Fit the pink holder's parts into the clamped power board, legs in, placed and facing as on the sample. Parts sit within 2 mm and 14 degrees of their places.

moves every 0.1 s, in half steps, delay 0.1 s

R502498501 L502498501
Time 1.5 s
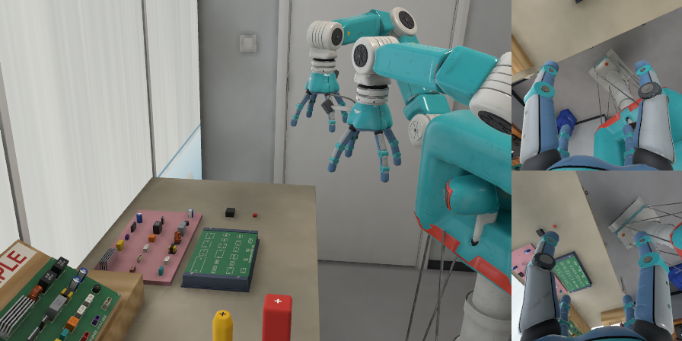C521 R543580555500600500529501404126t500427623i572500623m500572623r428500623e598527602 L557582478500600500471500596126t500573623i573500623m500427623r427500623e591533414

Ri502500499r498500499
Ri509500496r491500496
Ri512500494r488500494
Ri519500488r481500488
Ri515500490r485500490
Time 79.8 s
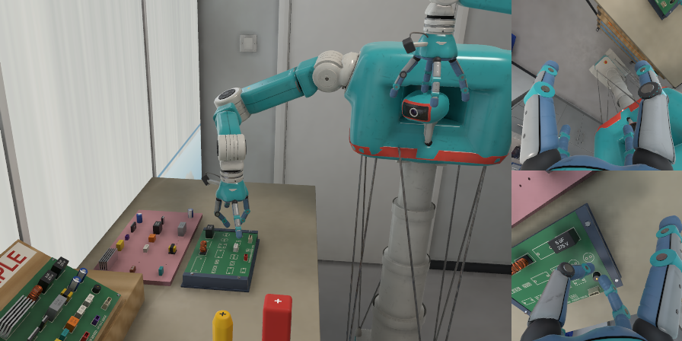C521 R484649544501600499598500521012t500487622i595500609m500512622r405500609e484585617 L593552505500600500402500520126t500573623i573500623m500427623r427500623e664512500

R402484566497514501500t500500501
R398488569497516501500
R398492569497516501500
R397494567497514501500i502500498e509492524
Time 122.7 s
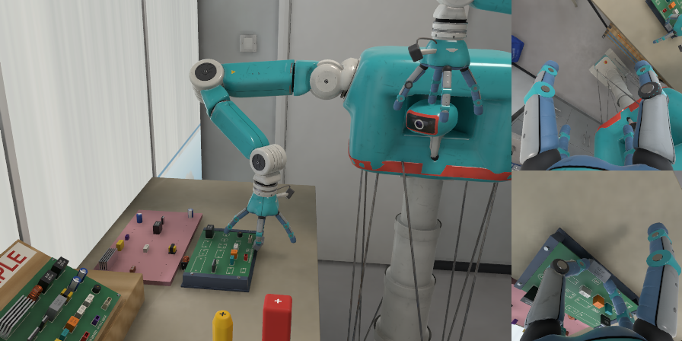C521 R504651526491600501489500401032t500478623i586500616m500523623r414500616e470560574 L587552475500600500402500520126t500573623i573500623m500427623r427500623e658512471

R484492503
R487496502
R487498502
R493496502
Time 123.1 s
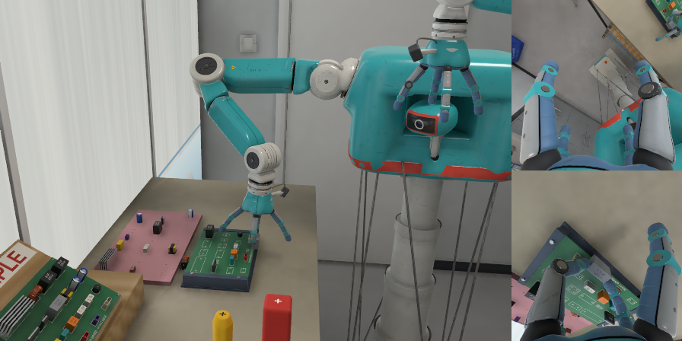C521 R500650527491600501489500401032t500478623i586500616m500523623r414500616e469556574 L587552475500600500402500520126t500573623i573500623m500427623r427500623e658512471

R504494501
R506494502
hold
hold
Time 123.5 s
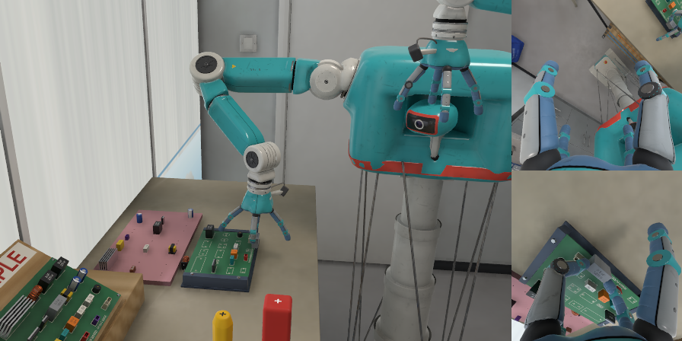C521 R500650527491600501489500401032t500478623i586500616m500524623r414500616e469556574 L587552475500600500402500520126t500573623i573500623m500427623r427500623e658512471

hold
R500488500
R499478502501504498500
R487472506499524497500
R475470513498546499500
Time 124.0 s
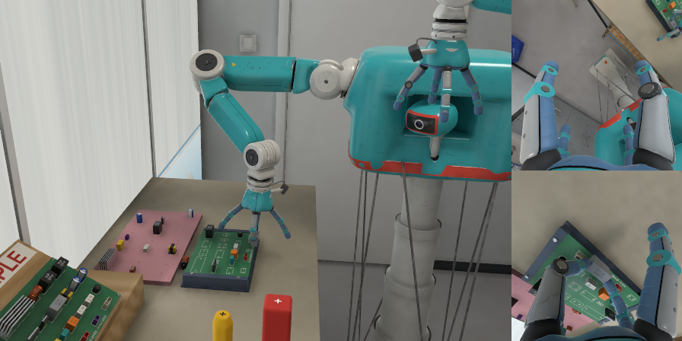C521 R500648527491600501489500401032t500478623i586500616m500524623r414500616e469553574 L587552475500600500402500520126t500573623i573500623m500427623r427500623e658512471

R461472521501570498500
R452478524501588496500
R445484526499600497500
R444486528498602499500
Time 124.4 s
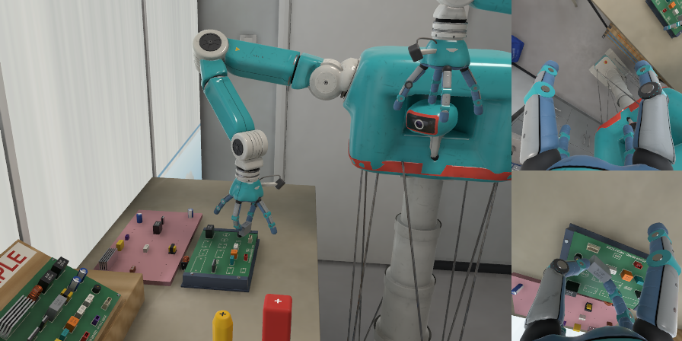C521 R493643531495600504442500418032t500478623i586500616m500524623r414500616e471539576 L587552475500600500402500520126t500573623i573500623m500427623r427500623e658512471

R444490529498602499500
R442492529498604499500
R442494529498606499500
R444496528498604499500
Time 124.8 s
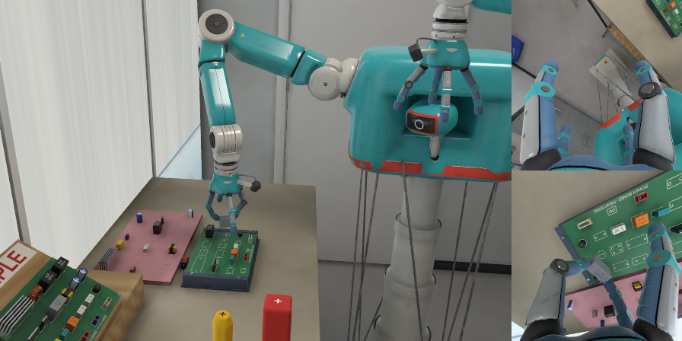C521 R480641537499600505402500483032t500478623i586500616m500524623r414500616e475528575 L587552475500600500402500520126t500573623i573500623m500427623r427500623e658512471

R444500528497602501500
R442502529497604501500
R444504529497604501500
R444506529499604504500
